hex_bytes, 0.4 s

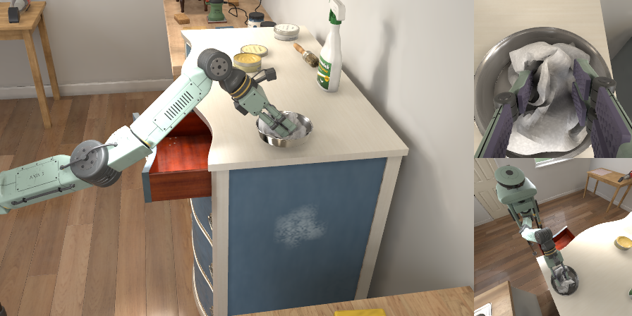R 131 615 1079, 71 69 12, 16 0 -99, 42. Camera 1780, 1 56 83, 100 -2 0

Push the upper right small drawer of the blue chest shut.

8197FA799800800800A60
